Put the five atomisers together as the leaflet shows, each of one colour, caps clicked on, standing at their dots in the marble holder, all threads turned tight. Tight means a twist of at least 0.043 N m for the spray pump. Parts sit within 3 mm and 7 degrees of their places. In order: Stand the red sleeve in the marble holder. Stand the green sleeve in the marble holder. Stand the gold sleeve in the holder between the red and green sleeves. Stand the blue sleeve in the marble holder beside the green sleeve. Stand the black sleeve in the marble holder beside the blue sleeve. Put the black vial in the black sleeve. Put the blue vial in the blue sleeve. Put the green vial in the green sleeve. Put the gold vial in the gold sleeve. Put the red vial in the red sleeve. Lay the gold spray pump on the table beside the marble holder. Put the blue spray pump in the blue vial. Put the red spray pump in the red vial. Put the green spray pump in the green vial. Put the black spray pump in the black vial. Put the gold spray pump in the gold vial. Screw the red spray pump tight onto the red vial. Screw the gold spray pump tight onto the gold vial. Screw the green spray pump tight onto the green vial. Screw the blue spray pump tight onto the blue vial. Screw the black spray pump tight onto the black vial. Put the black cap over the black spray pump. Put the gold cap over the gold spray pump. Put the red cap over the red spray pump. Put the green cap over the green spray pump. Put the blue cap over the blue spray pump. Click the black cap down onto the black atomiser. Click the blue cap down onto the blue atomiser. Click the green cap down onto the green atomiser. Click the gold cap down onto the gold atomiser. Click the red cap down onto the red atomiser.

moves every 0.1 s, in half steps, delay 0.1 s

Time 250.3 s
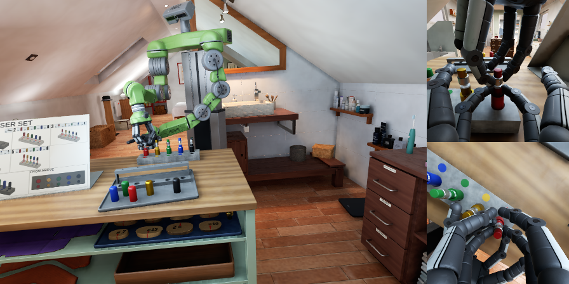C514 R415564526514597482422500438000t518492646i518508647m482514648r482486648e411510615 L412568531505499400400501495126t518576646i518426647m482487648r482513648e480543607

R492500496500578500500
R490500498498596502500
R490500500498604502500
R490502504500606500500e512502496
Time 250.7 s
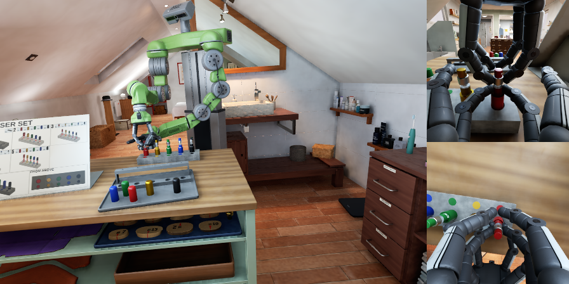C514 R412564525500597478400500498000t518492646i518508647m482513648r482486648e414514616 L412568531505499400400500495126t518576646i518426647m482487648r482513648e480543607

R490504506500606500500
R488504506500606500500
R490502508500606500500
R492500510500606502500
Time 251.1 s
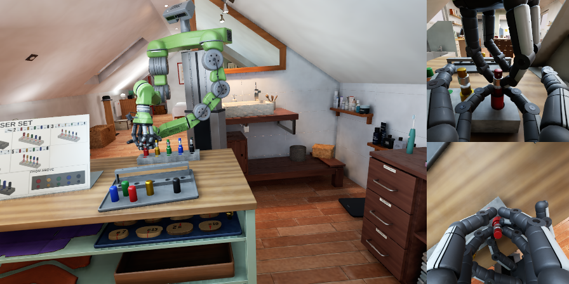C514 R410565526486598483422500562000t518492646i518508647m482513648r482486648e416514614 L412568531505499400400500495126t518576646i518426647m482487648r482513648e480542607

R496500512500604502500
R498500514500604500500
R500500516500606500500
R500498516500606500500
